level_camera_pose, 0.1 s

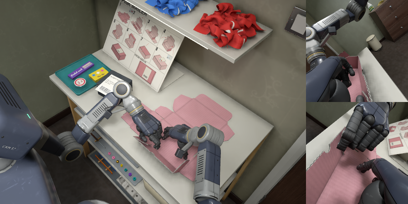R 126 910 555, -1 100 3, -64 -3 77, 96, tips 15 -12 123, 23 106 124, 6 107 125, -10 40 66, -22 39 60. L 30 878 538, 26 93 -27, -62 37 69, 29, tips 16 -17 107, 16 -77 107, 6 -43 74, -10 -40 66, -21 -39 60. Base. Camera 925, 3 76 65, 100 -4 0
R531727389499600503436497577096t500500500i500500500m500500500r500500500l500500500 L508719384526593473438537569029t500500500i500500500m500500500r500500500l500500500 B500500500

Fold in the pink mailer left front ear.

R532731388501600499436502577088t501504501m497492503 L508717387528592471438540567029t501501500l499500499
